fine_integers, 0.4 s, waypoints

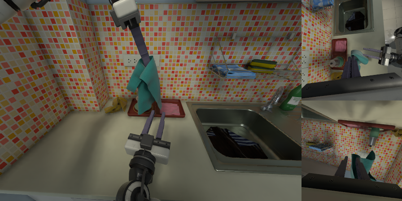R 499 -8 176, 97 -22 13, 22 98 0, 32. L 548 36 371, 23 -30 -93, -97 -13 -20, 2. Base. Head 3 31. Camera 160 4 452, 85 4 -52, 5 -100 0
49922,-759,17602,1611,14354,-1827,3199,54787,3580,37094,22374,-20241,5769,209,0,0,0,491,5497

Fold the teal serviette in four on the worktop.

50695,-903,17728,1597,14358,-1817,3199,54785,3579,37095,22370,-20248,5769,353,-1,-6,-1,493,5519
